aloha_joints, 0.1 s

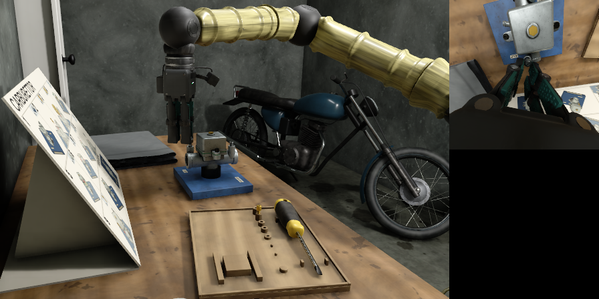R joints 120 44 67 96 111 86 -121, 776 -226 938, 1 1 -100, 21 98 1, 13. Torso joints 448. Camera 746 655 1164, -8 -96 -28, -100 8 1
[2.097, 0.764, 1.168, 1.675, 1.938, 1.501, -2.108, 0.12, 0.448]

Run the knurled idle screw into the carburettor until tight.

[2.103, 0.764, 1.163, 1.673, 1.937, 1.509, -1.963, 0.21, 0.447]
